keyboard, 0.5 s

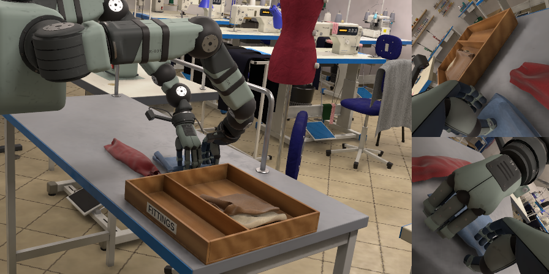R 60 517 1399, -2 100 4, -50 -4 87, 29, tips 13 19 104, 18 60 105, 3 60 105, -11 61 102. L -12 515 1359, -2 100 2, -48 -3 88, 29, tips 12 -18 105, 18 -60 106, 3 -60 105, -11 -61 102. Base. Camera 1354, 3 30 95, 100 -9 0

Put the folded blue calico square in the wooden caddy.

R> f2 L> f4
